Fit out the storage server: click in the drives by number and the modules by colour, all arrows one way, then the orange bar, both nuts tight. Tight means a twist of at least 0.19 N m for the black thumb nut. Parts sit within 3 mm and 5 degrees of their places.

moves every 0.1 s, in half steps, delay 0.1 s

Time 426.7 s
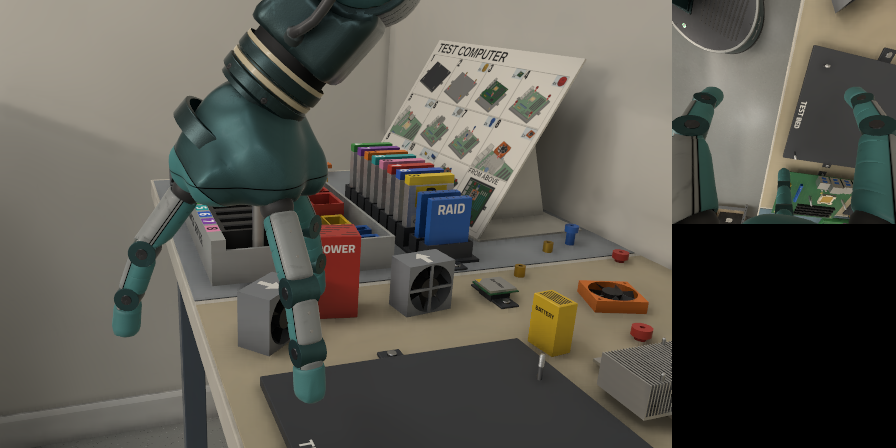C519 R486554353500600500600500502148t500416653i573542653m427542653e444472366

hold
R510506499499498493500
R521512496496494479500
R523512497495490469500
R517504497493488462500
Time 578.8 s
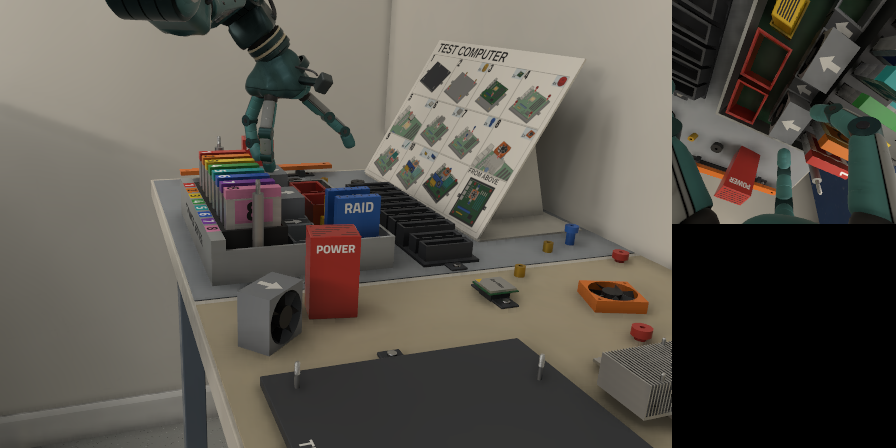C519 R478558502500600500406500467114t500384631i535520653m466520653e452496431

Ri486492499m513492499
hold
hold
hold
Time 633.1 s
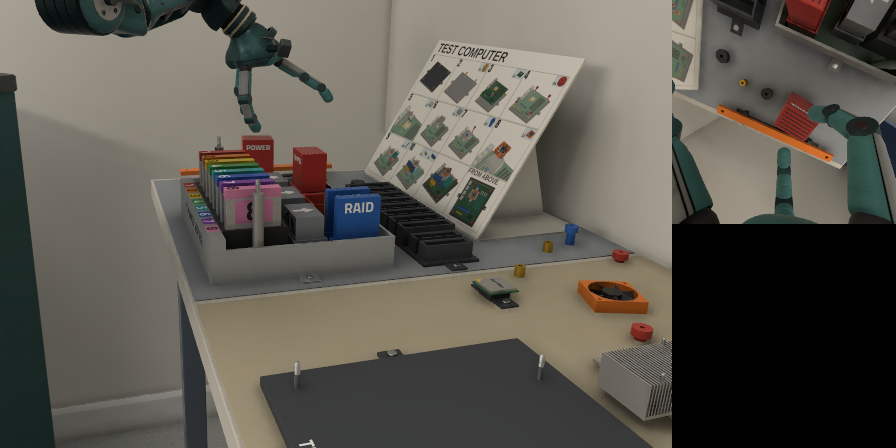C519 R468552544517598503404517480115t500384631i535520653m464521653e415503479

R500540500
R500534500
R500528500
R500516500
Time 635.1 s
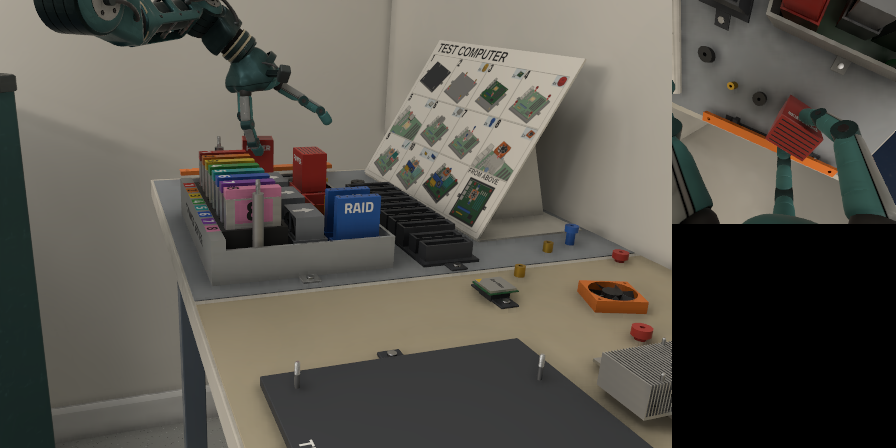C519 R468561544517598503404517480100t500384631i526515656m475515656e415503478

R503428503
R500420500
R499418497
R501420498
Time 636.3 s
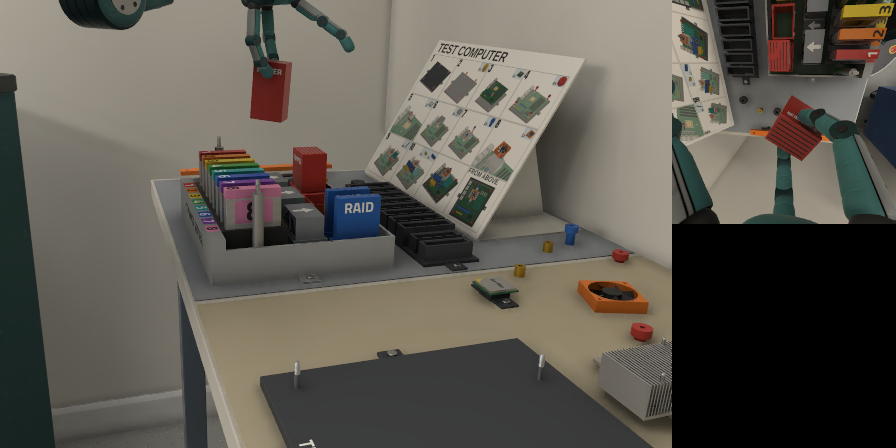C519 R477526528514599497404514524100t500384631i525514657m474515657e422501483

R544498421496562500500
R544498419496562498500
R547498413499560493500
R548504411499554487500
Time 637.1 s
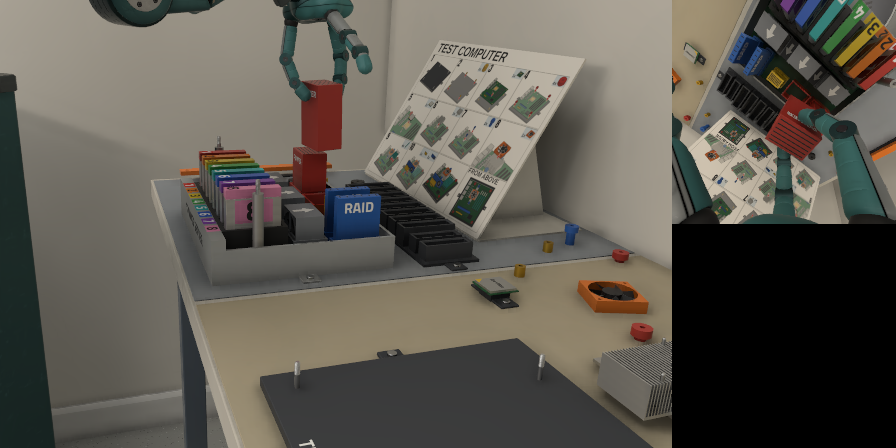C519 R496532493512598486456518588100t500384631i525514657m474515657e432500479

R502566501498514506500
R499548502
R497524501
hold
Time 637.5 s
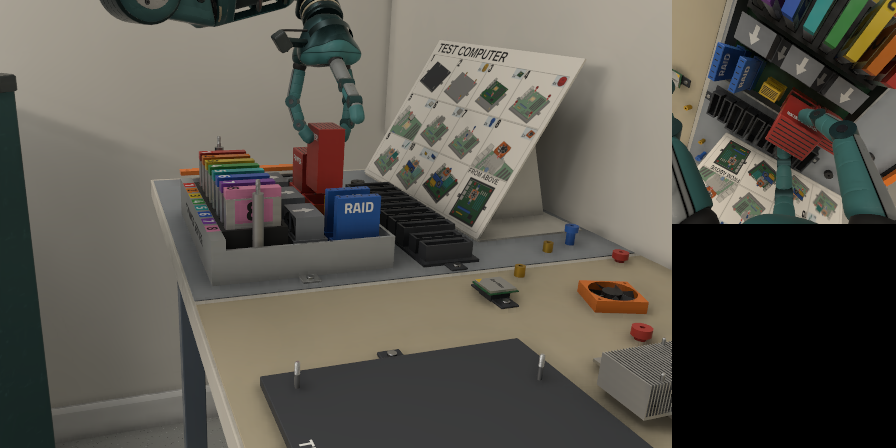C519 R497547492506598483466518592100t500384631i525514657m474515657e434499480

R498498499
hold
hold
hold
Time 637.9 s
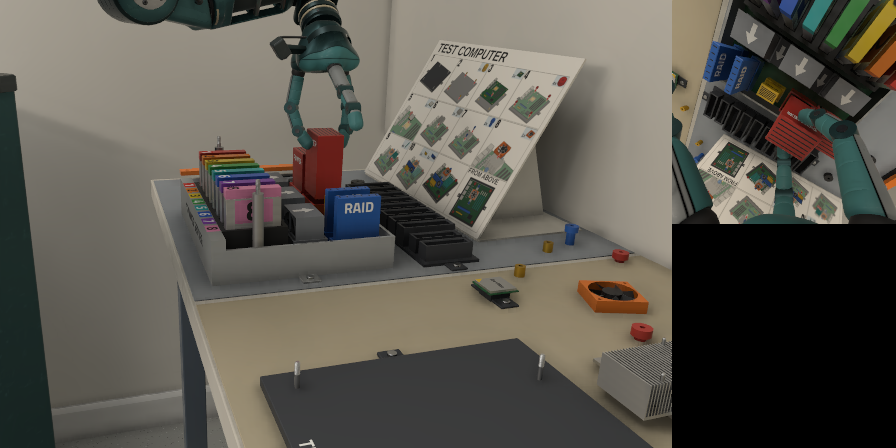C519 R497548492507598483466518592100t500384631i525514657m474515657e433499479

hold
hold
hold
R499500502
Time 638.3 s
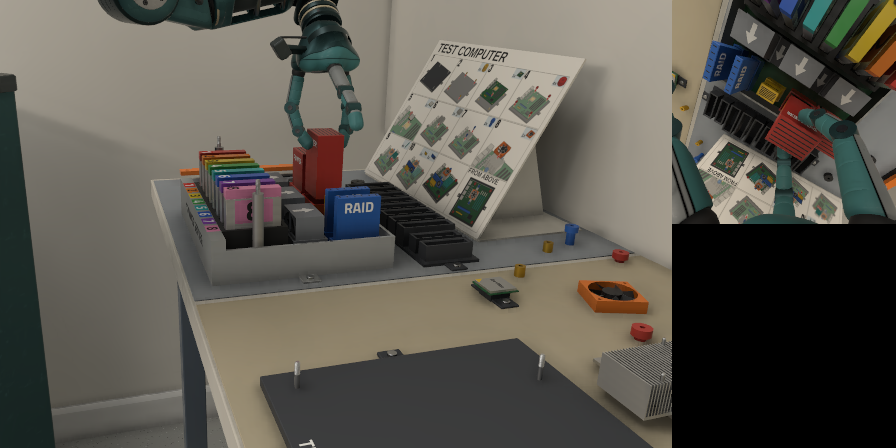C519 R497548492507598483466518592100t500384631i525514657m474515657e433499479

R497502503498502499500
R497508503
R499514502
R500518500
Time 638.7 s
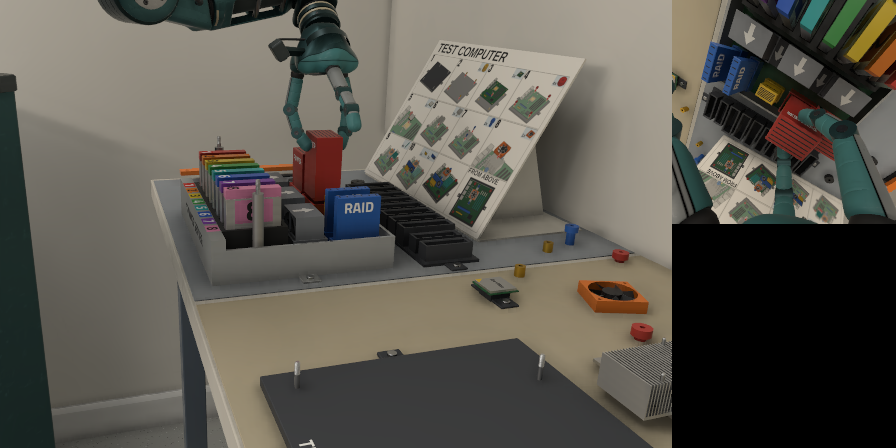C519 R496549493507598482467519592100t500384631i525514657m474515657e433499480

R500522500
R498524499
R498524499
R498528499500500500500
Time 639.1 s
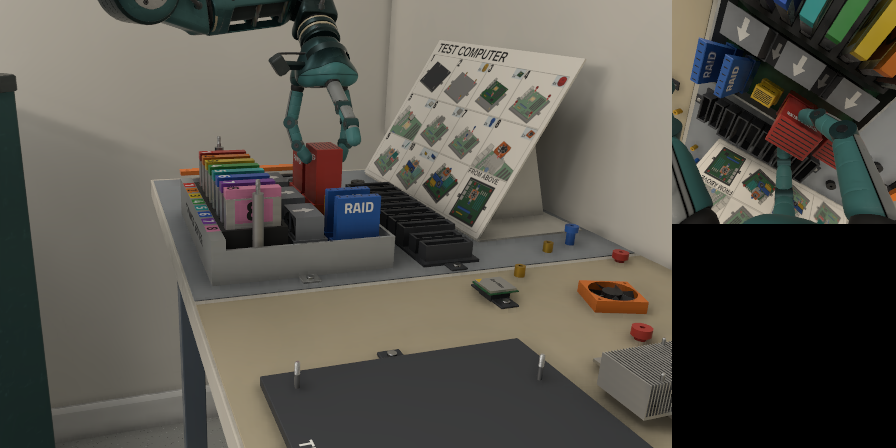C519 R496554493507598483467519592100t500384631i525514657m474515657e433499480

R500528500
R498534499
R498534499
R498524499
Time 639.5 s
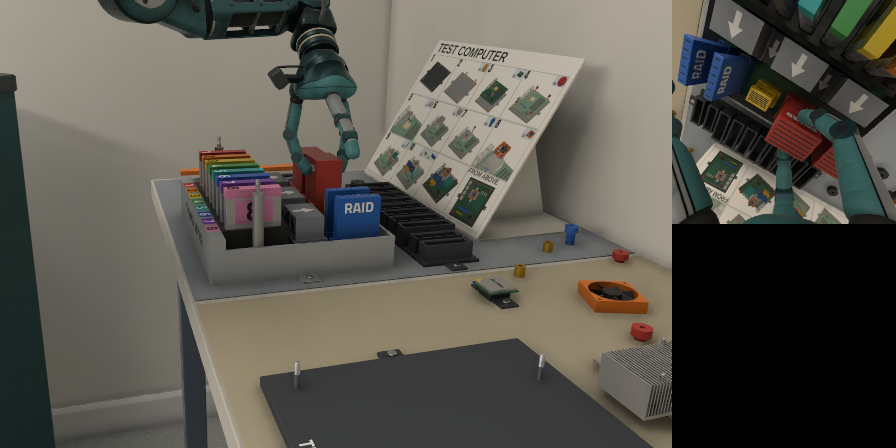C519 R496559493507598483467519593100t500384631i524514656m474515657e434499480

R498516499
R500508500
R500498500
R500498500
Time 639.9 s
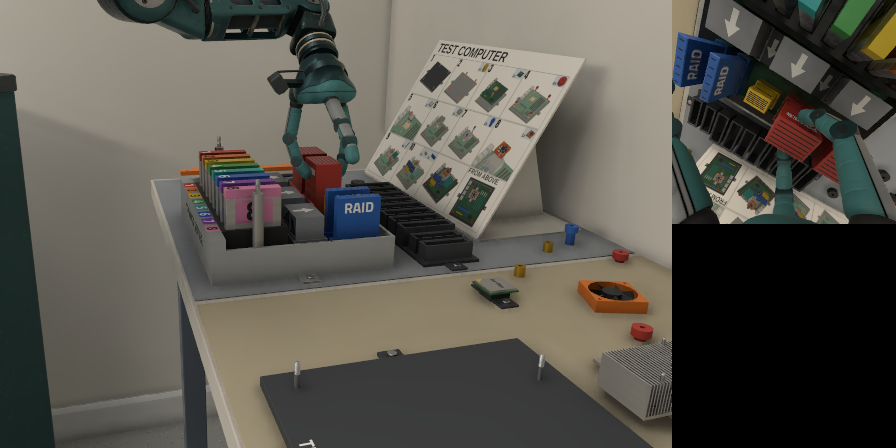C519 R496559492508598483467518593100t500384631i525514656m474515657e434499480

hold
hold
Ri514508500m489506500
Ri516509499m484509499
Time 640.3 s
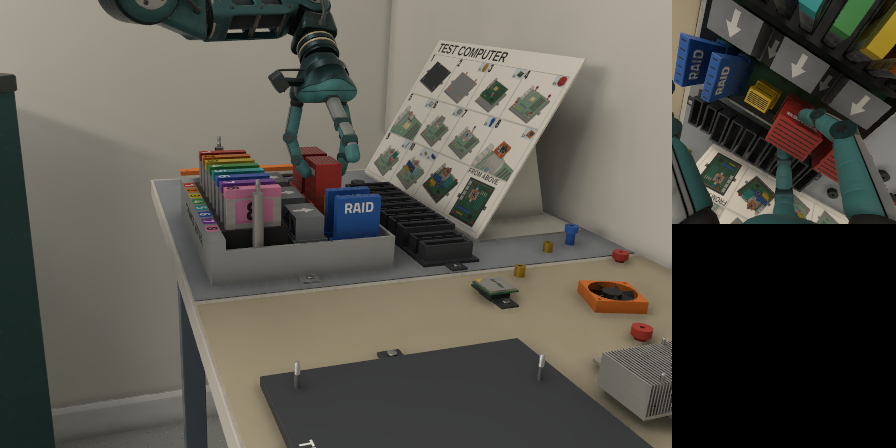C519 R496559492507598483467519592100t500384631i525514656m474515657e434499480

Ri516509499m484509499
Ri507504498m492505498
Ri499499498m502499498
Ri496498498m505497498
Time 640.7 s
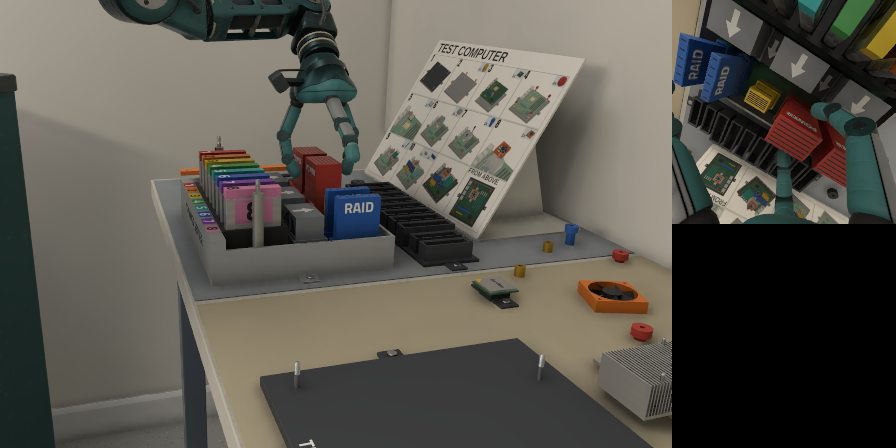C519 R496559493507598483467519592123t500384631i540523655m459524656e434499480

Ri496498498m505497498
R500502500
hold
R500500500
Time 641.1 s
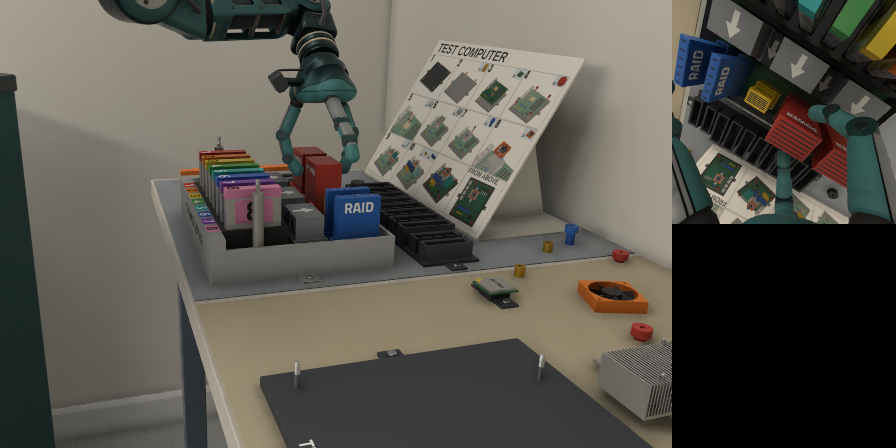C519 R496559492507598483467519592115t500384631i535520653m464521653e434499480

Rm500500499
hold
R499496502
R496472509500494500500
R493448521499482502500
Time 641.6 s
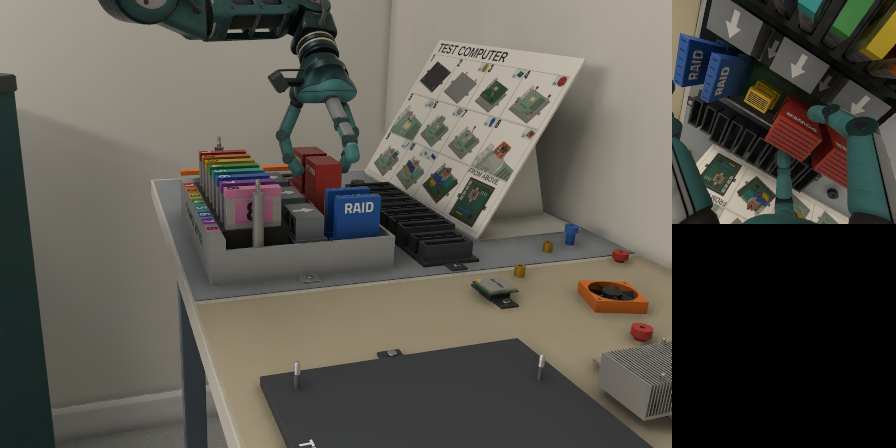C519 R496559493507598483467519592115t500384631i535520653m465520652e434499480

R484454550501460509500
R472472579501438513500
R467488595501426513500
R467496597501424513500
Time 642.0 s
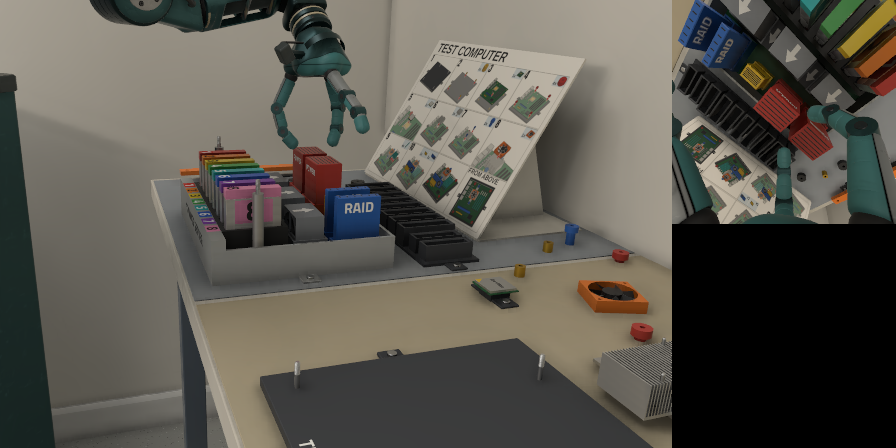C519 R493550503506599485441516579115t500384631i535520653m465520652e430500481

R467500595504424512500
R468500593504426512500
R468500593504426510500
R467500595504424510500
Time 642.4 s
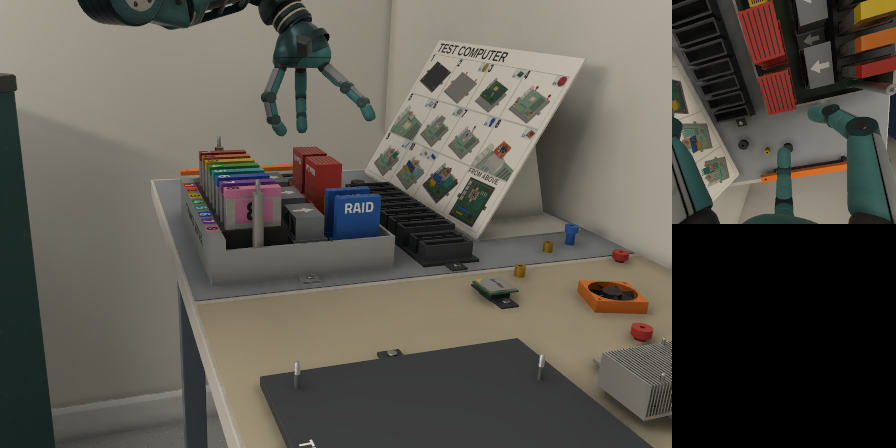C519 R485550524504599488406508534115t500384631i535520653m465520652e426500485

R467500597505424509500
R467500595507424509500
R468502593507424509500
R468502593506424507500
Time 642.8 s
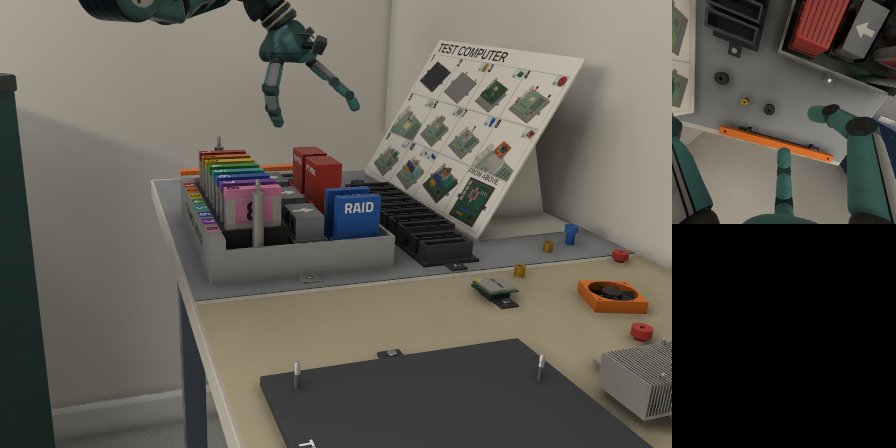C519 R478550545502600493403501478115t500384631i535520653m465520652e425499489

R468512593507426505500
R471530585508432506500
R481560557507456505500
R492584525504480502500
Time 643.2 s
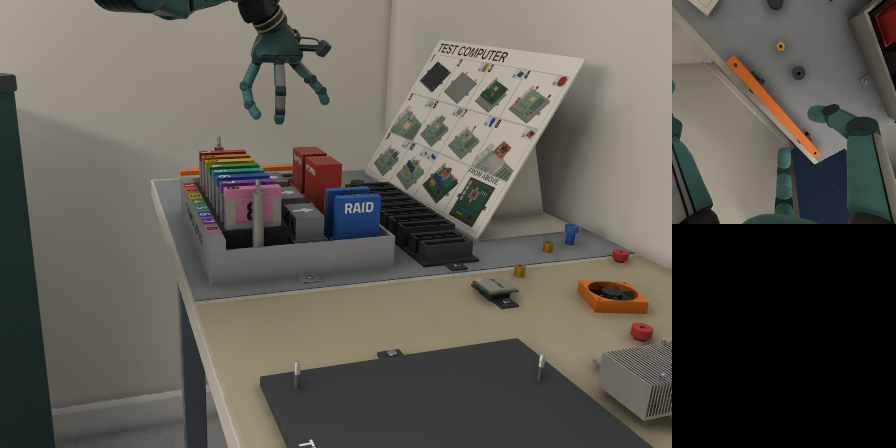C519 R471553564501600497429499430115t500384631i535520653m465520652e427495496

R498580506502494501500
R501556498
R501528498
R501510498
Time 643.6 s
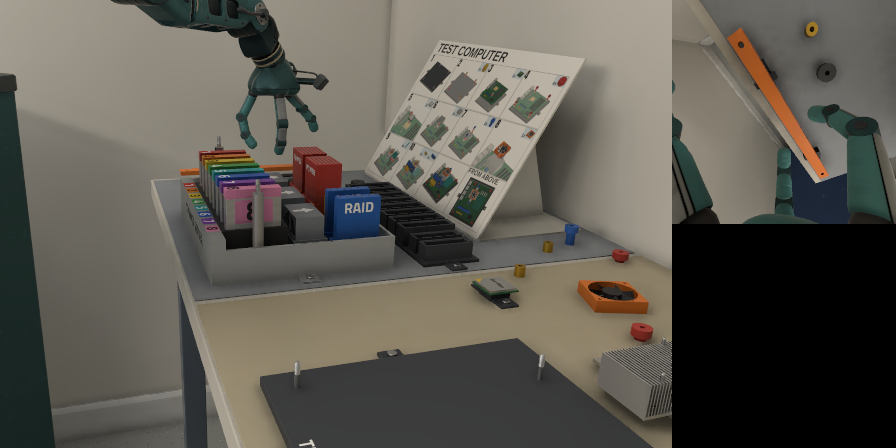C519 R470568568500600498436499423115t500384631i535520653m465520652e428493499

hold
hold
Rt500505505i490495500m490506501
Rt500518514i487492500m490506500
